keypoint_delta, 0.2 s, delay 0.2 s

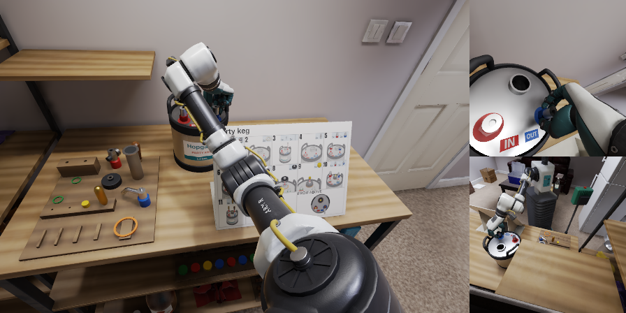R -38 394 671, 1 100 -1, 43 0 90, 20, tips 15 29 124, 24 63 125, 6 66 125, -10 43 56, -22 41 51. Base. Head -56 38. Camera 609, 5 65 75, 100 -7 0

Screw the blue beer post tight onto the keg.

R501500500496500492503500507t500496500i500505500m500503500r500499500l500500500 B500500500
